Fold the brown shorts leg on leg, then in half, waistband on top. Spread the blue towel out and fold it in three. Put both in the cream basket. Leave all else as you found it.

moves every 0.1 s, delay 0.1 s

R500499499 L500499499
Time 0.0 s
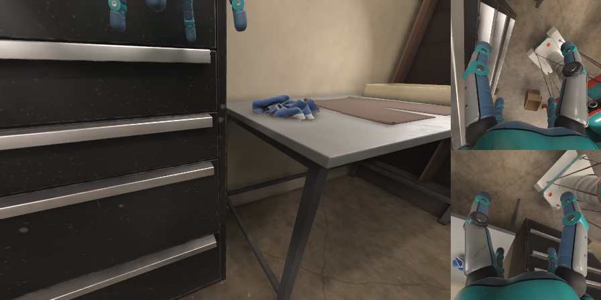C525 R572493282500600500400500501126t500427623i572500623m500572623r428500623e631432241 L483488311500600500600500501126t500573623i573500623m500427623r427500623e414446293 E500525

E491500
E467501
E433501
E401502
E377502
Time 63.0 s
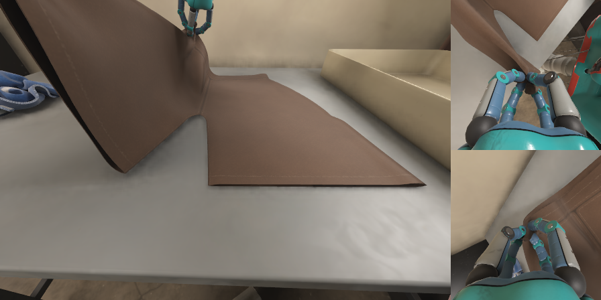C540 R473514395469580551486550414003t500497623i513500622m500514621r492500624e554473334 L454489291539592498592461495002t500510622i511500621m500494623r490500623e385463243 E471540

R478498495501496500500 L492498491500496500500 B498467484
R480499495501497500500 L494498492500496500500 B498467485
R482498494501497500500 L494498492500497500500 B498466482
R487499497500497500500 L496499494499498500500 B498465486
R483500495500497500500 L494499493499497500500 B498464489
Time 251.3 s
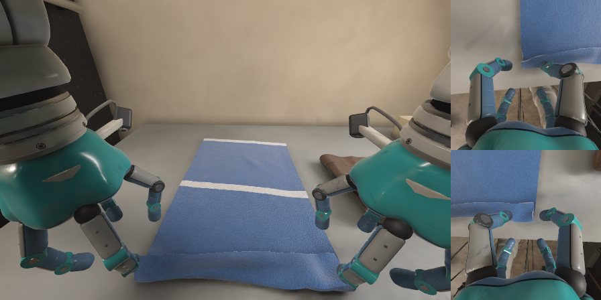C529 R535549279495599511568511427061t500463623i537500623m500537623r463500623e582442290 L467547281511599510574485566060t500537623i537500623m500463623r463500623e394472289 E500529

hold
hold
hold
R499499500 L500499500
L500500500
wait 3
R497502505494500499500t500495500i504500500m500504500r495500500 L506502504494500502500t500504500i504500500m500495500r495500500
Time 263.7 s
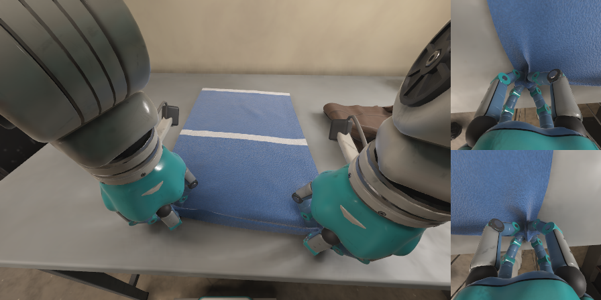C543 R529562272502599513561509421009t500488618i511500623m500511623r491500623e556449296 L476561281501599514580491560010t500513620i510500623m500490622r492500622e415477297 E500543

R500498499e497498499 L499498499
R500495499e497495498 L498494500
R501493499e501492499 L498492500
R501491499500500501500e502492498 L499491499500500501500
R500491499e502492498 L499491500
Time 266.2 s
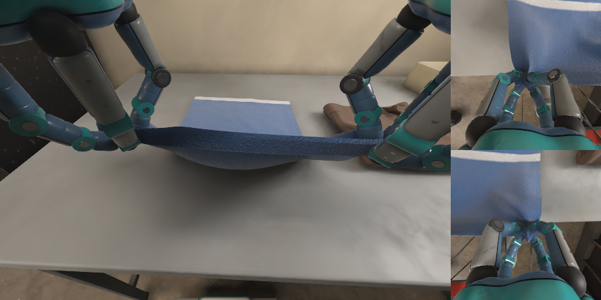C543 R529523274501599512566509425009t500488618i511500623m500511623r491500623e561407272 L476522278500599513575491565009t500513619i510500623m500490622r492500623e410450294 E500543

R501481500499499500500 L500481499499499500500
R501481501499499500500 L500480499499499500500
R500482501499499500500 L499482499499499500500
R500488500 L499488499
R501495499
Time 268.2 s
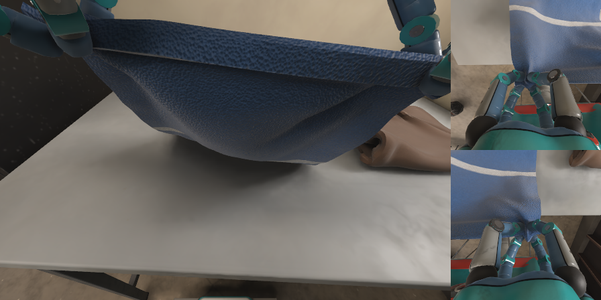C543 R529510275500600506568504426009t500488618i511500623m500511623r491500623e577403266 L476505277500600506574496567009t500513619i510500623m500490622r492500623e406439290 E500543

R501513502494500500500 L500516504494500501500
R501518504493500500500 L500523505494500501500
R501518504494500500500 L499524505494500500500
R501518502494500500500 L500524504493500500500
R500518502493500500500 L500524504493500501500
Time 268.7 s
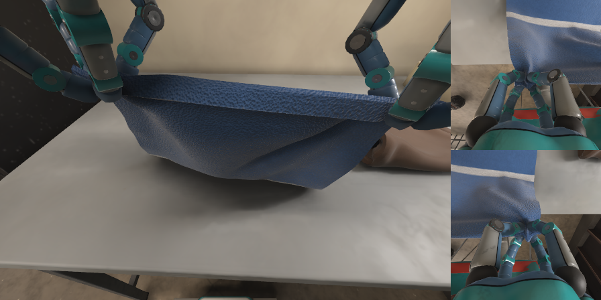C543 R529518276500600495567496426009t500488618i511500622m500511623r491500623e577410274 L476515279500600495574503567009t500512619i510500623m500490622r492500623e406447292 E500543

R501517505493500500500 L500521506494500501500
R501515507494500501500 L500518507494500500500
R501514506494500501500 L500516507494500500500
R501514506493500500500 L500516507493500500500
R501515507493500500500r534500471 L500517507493500500500
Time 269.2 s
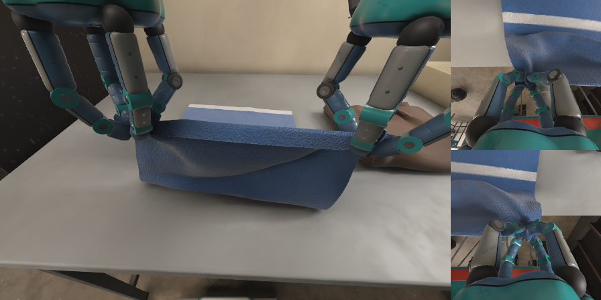C543 R529528279499598482567488427009t500488618i510500622m500511623r491500623e579421283 L476526283499599483574512566009t500512619i510500623m500490622r492500623e406457294 E500543

R500515507494500500500 L500517508494500501500
R500515507494500500500 L500516507494500501500
R501513506494500501500 L500515506494500500500
R501508504i467500473 L499509504496500500500
R500502501499500500500
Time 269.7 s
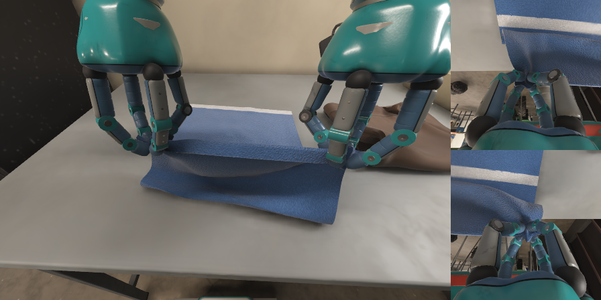C543 R529536283498596471567479429009t500488618i510500622m500511623r491500623e581433290 L476535287498596471574521564009t500512619i510500623m500490622r492500623e407465295 E500543

Rm500466472 L500499499
L500499499
hold
hold
hold
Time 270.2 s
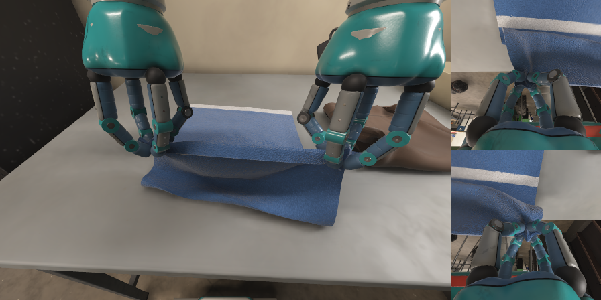C543 R529536283498595470567479429009t500488618i510500622m500510623r491500623e581434290 L476535287498596471574521564009t500512619i510500623m500490622r492500623e407466295 E500543

hold
R500503502498500500500 L499504502497501500500
R499508505495501500500 L498509506495501500500
R498510507493501501500 L498511507494501501500
R498510506493501501500 L498511507493502501500
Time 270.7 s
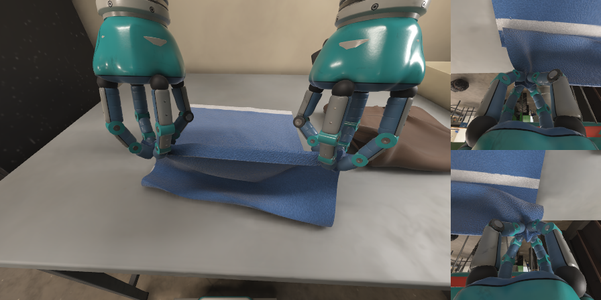C543 R529539284498594465567475430009t500488618i510500622m500511623r491500623e581437292 L476538289498594466574524562009t500512619i510500623m500490622r492500623e407469295 E500543

R498510505494501500500 L499511507493502501500
R498510505494502500500 L498511506494501501500
R498510506493502501500 L498510507494501500500
R498510506494501501500 L499510507494501500500
R499509507495501501500 L499509509495501501500
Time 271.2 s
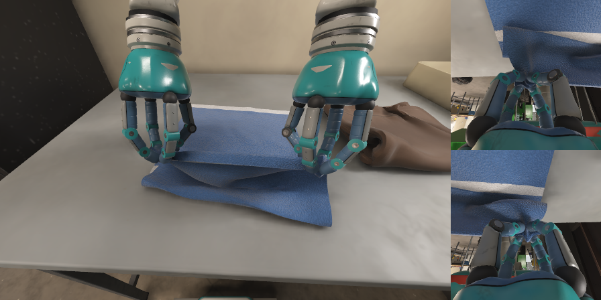C543 R528545288496589454565467432009t500488618i510500622m500510623r491500623e581448295 L475544293496589454576533556009t500512619i510500622m500490622r492500623e411475296 E500543

R499507509495501501500 L499508510495501501500
R500507510495501500500 L500507511495501501500
R499508511495501500500 L500507512495501500500
R499508511496501501500 L499507512496501500500
R500507510496501501500 L500507511496501501500
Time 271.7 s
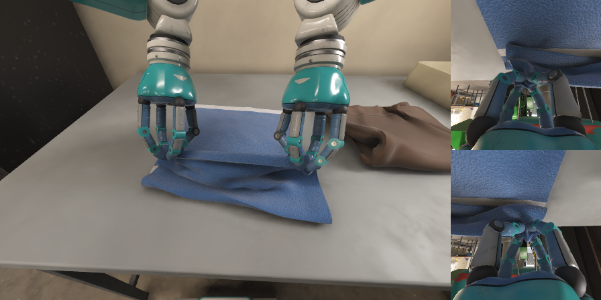C543 R527550293494584445564461434009t500488618i510500622m500510623r491500623e580458297 L475549299494584446576539552009t500512619i510500622m500490622r492500623e416481296 E500543

R500507510496501501500 L500507511496501501500
R500508510495501500500 L500507511495501501500
R499508510495501500500 L500507511495501501500
R499508510496501501500 L500506512496501500500
R500507510496501501500 L500506512496501500500
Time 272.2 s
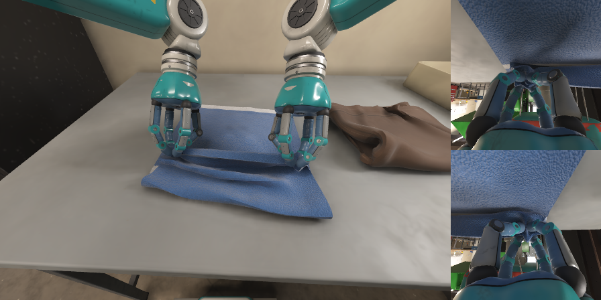C543 R527555299492578438563456436009t500489618i510500622m500510623r491500623e578467298 L475554305492579439577544546009t500512619i510500622m500490623r492500623e424486296 E500543

R500506510496501500500 L500506511496501501500
R500504506497500500500 L500504506
hold
L499499499500500500500
hold
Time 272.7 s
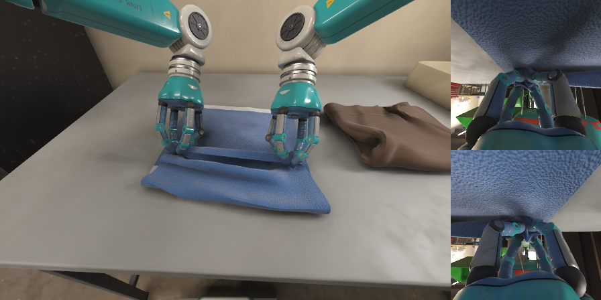C543 R527558302492575434563453438009t500489618i510500622m500510623r491500623e575474299 L475556309491576435577547544009t500512619i510500622m500490623r492500623e432490295 E500543

hold
R500491494504500500500 L499491495504500500500
R499483489508500499500e509469499 L499482489507500499500
R499479487509500499500 L498479487509500498500
R499480486508500499500 L498480487509500499500
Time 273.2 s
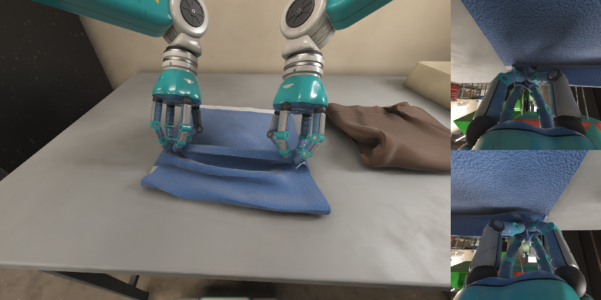C543 R527553300492580440563458435009t500489618i510500622m500510623r491500623e577468299 L474552307492580441577543547009t500512619i510500622m500490623r492500623e426486296 E500543

R500481487508500499500 L499480488508500499500
R500480487509500498500 L499480488508500499500
R499480487509501498500 L498480487508500499500
R499481487509500499500 L498480487509500498500
R499482485510500499500 L499481486511500498500
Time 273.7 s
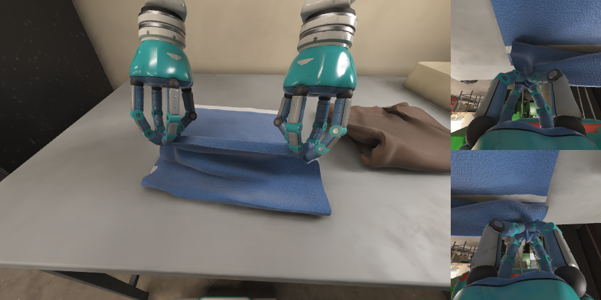C543 R526544293494589455562468428009t500488618i510500622m500511623r491500623e580451296 L473542300493589455578533553009t500512619i510500622m500490622r492500623e414476297 E500543

R499483482512500498500 L498483483512500498500e484476497
R499484480513500498500 L498483480512500498500e487476497
R499484480513500498500e486464486 L498483480512500498500e488481496
R499485481512500498500e480462485 L498484481512500499500
R498485481513500498500e475461482 L498483482513500498500
